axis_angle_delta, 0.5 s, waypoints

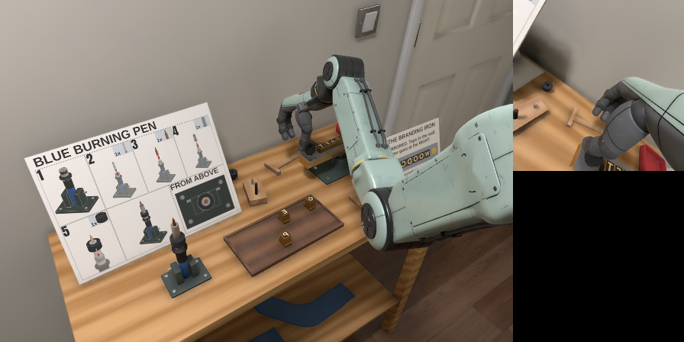R 728 -19 949, 0 1 -100, 96 28 0, 45, tips 24 24 149, 30 88 150, 8 88 150, -13 49 79. Base. Camera -63 294 1532, 75 -19 -63, -26 -96 -2

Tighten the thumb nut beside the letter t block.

position: -0.1 -3.3 0.0; rotation: -0.27 -0.87 0.41 0.3; gripper: 4.3; thumb: -0.8 0.1 -0.1; index: 0.0 0.1 0.0; middle: 0.0 0.0 0.0; ring: 0.0 0.0 0.0
base: 0.0 0.0 -0.1
